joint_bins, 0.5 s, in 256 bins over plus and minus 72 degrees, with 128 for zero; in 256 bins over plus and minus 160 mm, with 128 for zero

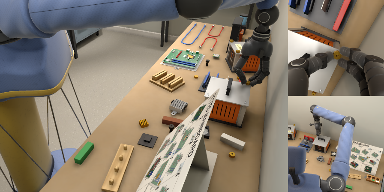R joints 103 21 -106 73 -82 14 147, 928 -126 139, 1 0 -100, 99 -10 1, 11, tips 0 -17 176, 15 17 177, -15 15 177. Torso joints 648. Base. Camera 463 -979 662, 4 82 -57, 100 -4 1

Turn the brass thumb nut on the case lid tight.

134 126 116 129 137 136 36 26 128 126 128 128 129 128 128 129 128 128 128 128 128
